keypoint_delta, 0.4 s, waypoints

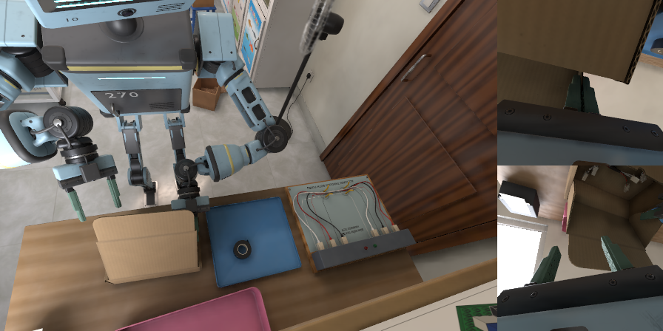R -246 601 203, 30 65 -70, 76 28 59, 66. L -22 747 179, 22 28 -93, 97 3 24, 2. Base. Camera 860, 16 84 51, 98 -19 0

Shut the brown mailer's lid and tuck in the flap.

R524400450529542535462552582 L500502498500501501509502503 B500500500
